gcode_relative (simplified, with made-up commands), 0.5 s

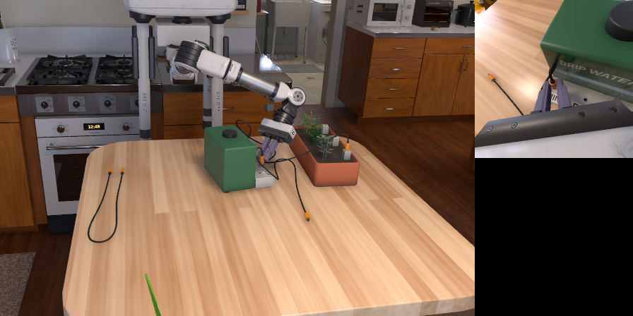R 757 205 99, 48 -53 -70, -73 -68 1, 12. Base. Camera 2189 -178 737, -90 19 -40, 19 98 4

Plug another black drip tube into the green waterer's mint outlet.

G91 G1 X-6.7 Y-2.3 Z-5.2 A-2.3 B-2.5 C6.4 S0.3
